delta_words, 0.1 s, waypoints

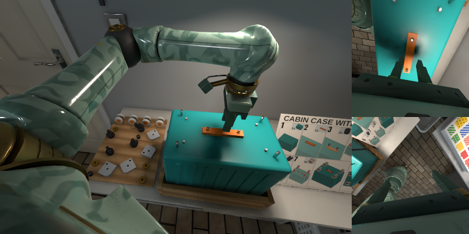R 515 125 -56, 0 100 0, 79 0 -62, 110. L 153 316 291, 0 100 0, 18 0 98, 34. Base. Head 38 45. Camera 625, 0 71 71, 100 0 0

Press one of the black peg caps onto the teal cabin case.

R left 1 tipaway 0 L left 86 up 18 away 38 cw 9 close 3 B500499499 E498500
